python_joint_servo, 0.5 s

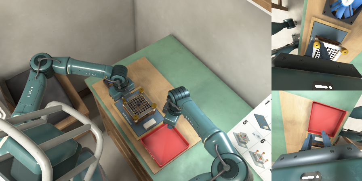R joints 126 36 -125 102 -63 73 141, 454 -173 967, -1 0 -100, -100 -4 1, 33. L joints 100 27 -102 94 -82 82 135, 470 84 910, 0 0 -100, 93 -36 0, 22. Torso joints 336. Base. Camera 39 -272 1854, 45 30 -84, 51 -86 -3
right.servo_j([2.193, 0.620, -2.190, 1.782, -1.108, 1.278, 2.464])
right.gripper.move(0.033)
left.servo_j([1.741, 0.463, -1.773, 1.646, -1.427, 1.431, 2.361])
left.gripper.move(0.022)
torso.move(0.336)
base.move(0.000, 0.000, 0.000)

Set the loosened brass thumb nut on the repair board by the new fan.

right.servo_j([2.191, 0.620, -2.191, 1.782, -1.109, 1.277, 2.465])
left.servo_j([1.762, 0.460, -1.807, 1.649, -1.410, 1.405, 2.759])
left.gripper.move(0.037)
